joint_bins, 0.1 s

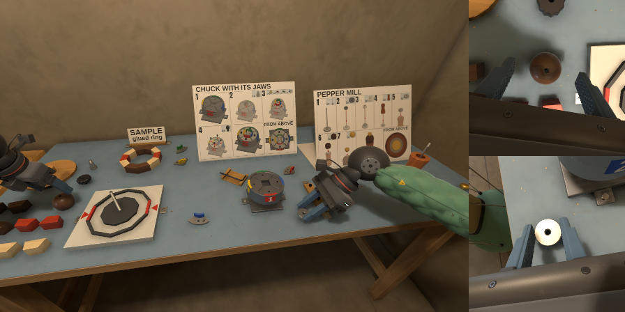R joints 54 53 -58 128 -80 75 137, 554 -103 883, -20 58 -79, 95 32 -1, 34. L joints 102 114 -99 133 -101 76 -155, 448 633 926, 34 3 -94, 9 -100 0, 82. Torso joints 580. Base. Head 12 36. Camera 143 20 1355, 79 17 -59, 21 -98 0

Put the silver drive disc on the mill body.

131 132 132 127 133 129 132 0 128 128 128 128 128 128 128 190 128 128 128 128 128 128
